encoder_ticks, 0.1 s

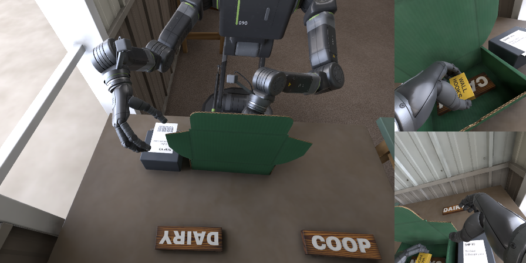R joints 77 22 -8 63 53 -77 36, 733 -236 215, 18 77 -62, 97 -23 0, 72, tips 15 3 125, 21 90 126, 4 90 125, -13 90 121, -28 92 108. L joints 71 11 -52 85 33 -76 58, 634 -40 51, 6 -34 -94, -100 4 -7, 70, tips 16 -6 125, 21 -91 125, 4 -92 125, -13 -91 122, -28 -89 109. Torso joints 178. Base. Camera 1001 -58 649, -55 -14 -83, -17 98 -5
2924,2299,1960,2767,2653,1170,2455,72,15,3,125,21,90,126,4,90,125,-13,90,121,-28,92,108,2860,2171,1455,3014,2424,1185,2706,70,16,-6,125,21,-91,125,4,-92,125,-13,-91,122,-28,-89,109,178,0,0,2048

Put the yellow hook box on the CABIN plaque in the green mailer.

2924,2299,1960,2767,2653,1170,2455,72,15,3,125,21,89,126,4,90,125,-12,90,121,-28,92,108,2853,2171,1452,3012,2418,1194,2706,55,16,-19,124,21,-82,126,4,-90,125,-12,-88,122,-28,-89,110,178,0,0,2048
